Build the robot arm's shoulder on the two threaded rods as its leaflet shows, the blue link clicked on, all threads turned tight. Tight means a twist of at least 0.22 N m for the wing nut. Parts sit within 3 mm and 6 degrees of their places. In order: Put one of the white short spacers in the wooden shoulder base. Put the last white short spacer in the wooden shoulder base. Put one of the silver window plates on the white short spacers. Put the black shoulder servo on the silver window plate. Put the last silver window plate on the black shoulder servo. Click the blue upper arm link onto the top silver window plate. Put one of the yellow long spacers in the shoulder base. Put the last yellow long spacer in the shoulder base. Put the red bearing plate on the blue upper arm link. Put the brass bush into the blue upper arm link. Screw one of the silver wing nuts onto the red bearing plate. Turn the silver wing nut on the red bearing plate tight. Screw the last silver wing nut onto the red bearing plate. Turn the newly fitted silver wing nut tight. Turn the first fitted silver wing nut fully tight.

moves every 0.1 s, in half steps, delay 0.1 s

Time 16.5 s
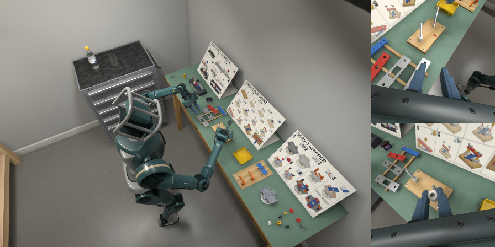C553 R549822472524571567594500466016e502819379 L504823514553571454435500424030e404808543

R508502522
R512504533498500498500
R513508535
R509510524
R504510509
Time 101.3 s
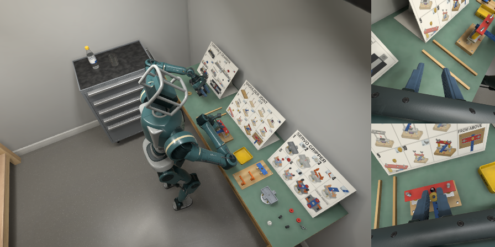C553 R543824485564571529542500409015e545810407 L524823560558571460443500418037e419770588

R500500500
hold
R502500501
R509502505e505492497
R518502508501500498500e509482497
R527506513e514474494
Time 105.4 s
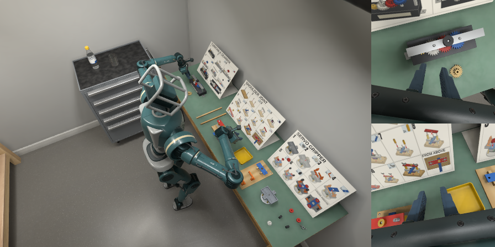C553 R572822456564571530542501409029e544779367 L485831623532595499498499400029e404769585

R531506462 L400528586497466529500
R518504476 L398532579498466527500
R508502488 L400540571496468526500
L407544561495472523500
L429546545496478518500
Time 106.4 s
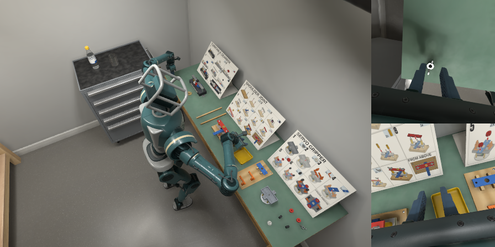C553 R578823448564571530542501409029e537777357 L448849650500600499539499408029e413772587

hold
hold
L497502503500506500500
L492508504500512500500
L492524504500510500500
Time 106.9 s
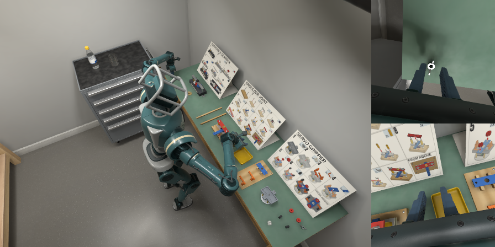C553 R577823448564571530542501409029e537777357 L448849650500600500536500407029e413773587

L495536503500506500500
L497532501e514502502
L500520500
L502508501
hold
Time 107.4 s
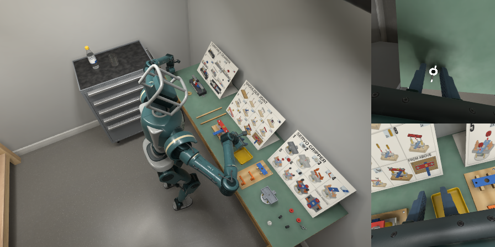C553 R578823448564571530542501409029e537777357 L447856651500600500532500405029e416774587

hold
L500500500500500500471
hold
hold
hold
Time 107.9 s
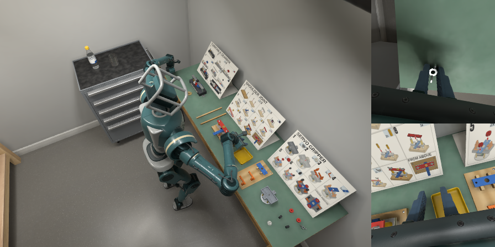C553 R577823448564571530542501409029e537777357 L447856650500600500532500405016e417774588

hold
hold
L500488500
L500474500
L501456498
L504444495
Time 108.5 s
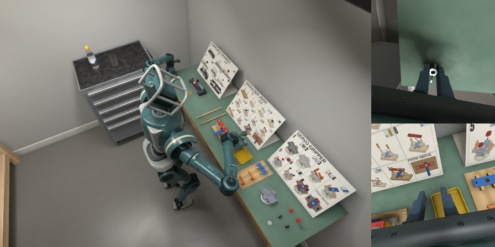C553 R577823448564571530542501409029e537777357 L447854650500600500532500405015e415773587

L525436474
L545438451500500500500
L564446430
L576456417500498500500
L583466411
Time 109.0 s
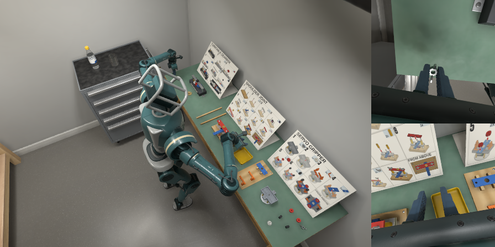C553 R577823448564571530542501409029e537777357 L456838641500600500532500405015e407770585

L583472409500498500500
L582476406498498499500
L581480404497496501500
L579482403
Re500502500 L577484401e543488509
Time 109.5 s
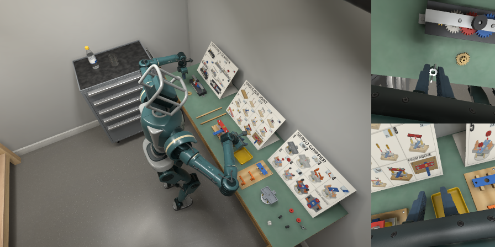C553 R577823448564571530542501409029e537777357 L478831617500600501535501406015e410769586

L576486400498498499500e549486509
L574486398e554488509
L570488396500498500500e563490507
L569488396500498500500e568488505
L567490393500496500500e575486501
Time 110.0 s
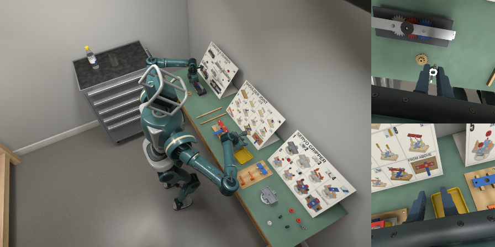C553 R577823448564571530542501409029e537778357 L498827589500600501536501407015e424766589

L565490393
L562492390498498499500
L558492388498498499500
L554494387
L554494387500498500500
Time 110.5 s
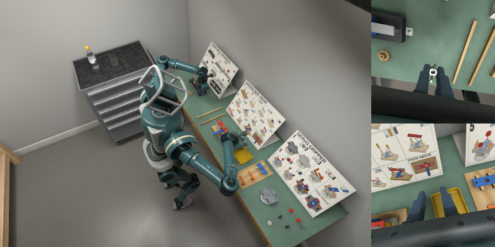C553 R577823448564571530542501409029e537778357 L514825563500600500538501408015e446763587

L553494387e593486464
L553494387499498497500e594484454
L551494386501498498500
L549494385500496500500
L545496390
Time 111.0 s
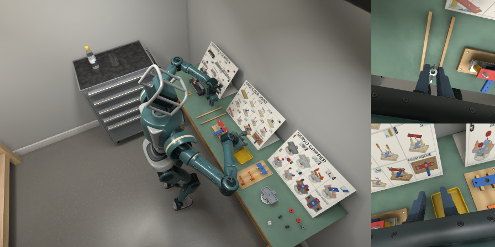C553 R577823448564571530542500409029e537778357 L530823529500600501540501408015e472760576

L540498399
L533498416
L525498433498498499500
L518498455
L512500474
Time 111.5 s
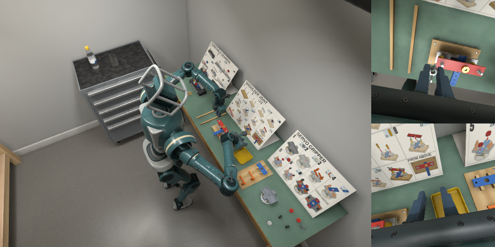C553 R577823448564571530542501409029e537778357 L540822504499600500542501409015e490760559

L506500489
L501500496
hold
hold
L500502500
L500506500
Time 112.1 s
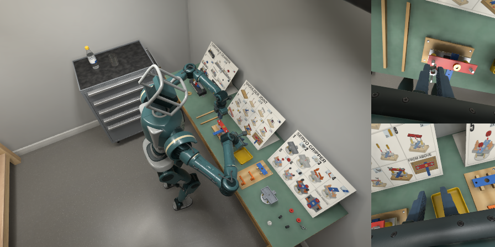C553 R577823448564571530542501409029e537778357 L542822501500600500542500409015e492760557

L500512500501500498500
L500512500
L500512500
L500510500
L500510500
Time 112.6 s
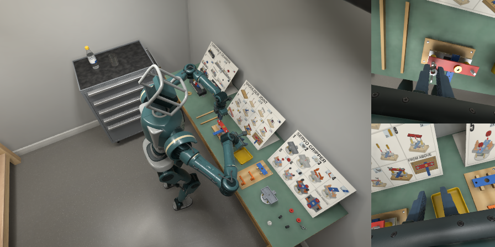C553 R577823448564571530542501409029e537778357 L542825501501600500542500409015e492761557

L500512500
L500512500
L500512500
L501510498498500499500
L501510498
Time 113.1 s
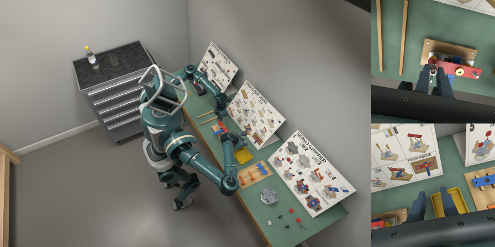C553 R577823448564571530542501409029e537778357 L542828501501600500542500409015e493763557

L500510500
L500512500
L500512500
L500510500
L500508500
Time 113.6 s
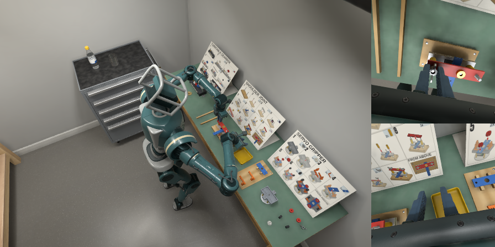C553 R577823448564571530542501409029e537778357 L542831500501600499542499409015e493764557

hold
hold
L500502500501546498500
L500502500501594498500
L500502500502612501500e500500500
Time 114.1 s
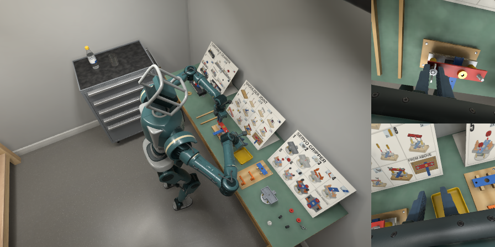C553 R577823448564571530542501409029e537778357 L542832500501600500530499405015e493765557

L500502500502612501500
L500502500503612499500
L500502500501614498500
L500500500503614499500
L500500500503612499500
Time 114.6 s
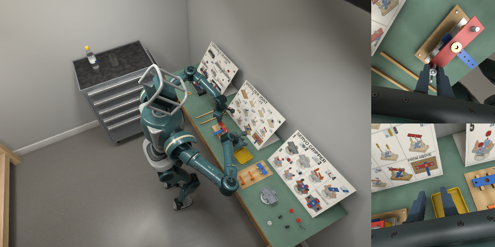C553 R577823448564571530542501409029e537777357 L542832500501600500441500419015e493766557

L502500501503612499500
L502500501501606498511
L502500501500568500500
hold
L500500500
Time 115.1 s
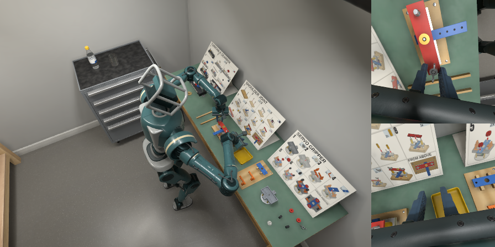C553 R577823448564571530542501409029e537777357 L542832500501600499400501507026e493767557

hold
L500492500
L500482500
L500474500
L499476502
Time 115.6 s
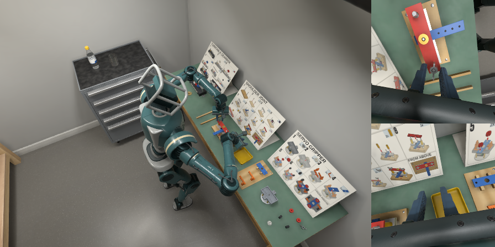C553 R577823448564571530542501409029e537777357 L542829500501600499400501509026e493766557

L499484502
L500494500
hold
hold
L488500498502500501474
L476500497e494488506
